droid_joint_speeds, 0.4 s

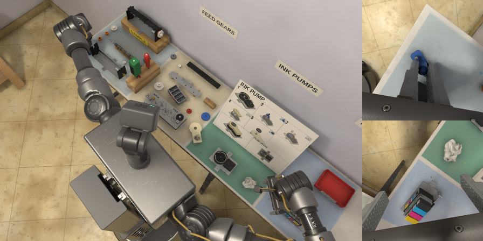R joints 127 59 -122 135 -77 14 -164, 379 -372 236, 0 0 -100, 55 84 0, 110. L joints -64 104 -6 58 -27 30 27, 245 845 32, -5 11 -99, 88 47 1, 14. Torso joints 807. Base. Camera -26 -244 1385, 28 28 -92, 76 -65 3

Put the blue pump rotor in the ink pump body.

[0.00, 0.01, 0.00, 0.00, 0.00, 0.00, 0.00, 0.00, 0.55, -0.01, -0.33, 0.10, -0.23, -0.04, -0.15, 0.92, 0.000, 0.000, 0.000, 0.000]
